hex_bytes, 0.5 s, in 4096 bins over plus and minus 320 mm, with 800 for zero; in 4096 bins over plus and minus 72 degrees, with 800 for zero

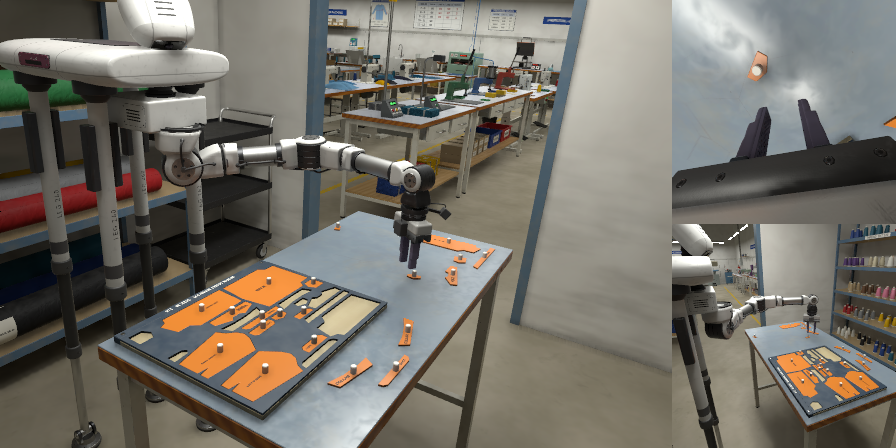R 220 553 1223, -1 100 0, 40 0 -92, 34. Base. Camera 622, 2 35 94, 100 -6 0

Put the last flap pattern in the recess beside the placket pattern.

8E977B8398017FC762B19800800800
